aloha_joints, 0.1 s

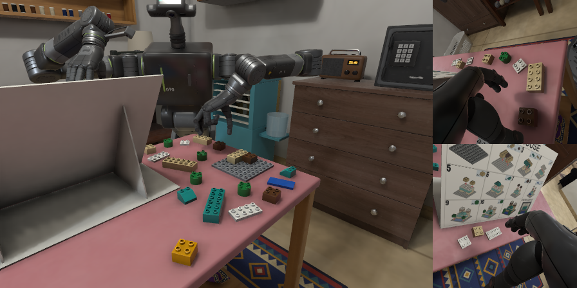R joints 108 45 -62 118 -112 102 -115, 528 -167 191, 0 0 -100, 100 0 0, 96, tips 15 -12 123, 21 106 124, 4 106 125, -13 107 122, -28 104 102. L joints 118 61 -99 114 119 -60 -46, 456 170 66, 1 1 -100, 2 100 1, 78, tips 14 0 125, 24 -93 125, 6 -94 125, -10 -40 66, -22 -39 60. Torso joints 103. Base. Camera 1223 198 317, -93 -3 -36, -3 100 0
[2.053, 1.065, -1.725, 1.989, 2.085, -1.049, -0.801, 0.82, 0.014, 0.000, 0.125, 0.024, -0.093, 0.125, 0.006, -0.094, 0.125, -0.010, -0.040, 0.066, -0.022, -0.039, 0.060, 1.885, 0.785, -1.075, 2.062, -1.951, 1.783, -2.016, 1.00, 0.015, -0.012, 0.123, 0.021, 0.106, 0.124, 0.004, 0.106, 0.125, -0.013, 0.107, 0.122, -0.028, 0.104, 0.102, 0.103, 0.000, 0.000, 0.000]

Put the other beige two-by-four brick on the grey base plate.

[2.052, 0.975, -1.709, 2.012, 2.189, -1.147, -1.005, 0.82, 0.015, -0.001, 0.124, 0.024, -0.094, 0.126, 0.006, -0.094, 0.125, -0.010, -0.040, 0.066, -0.021, -0.039, 0.060, 1.892, 0.784, -1.071, 2.062, -1.947, 1.788, -2.016, 1.00, 0.015, -0.012, 0.123, 0.021, 0.106, 0.124, 0.004, 0.106, 0.125, -0.013, 0.107, 0.122, -0.028, 0.104, 0.102, 0.101, 0.000, 0.000, 0.000]
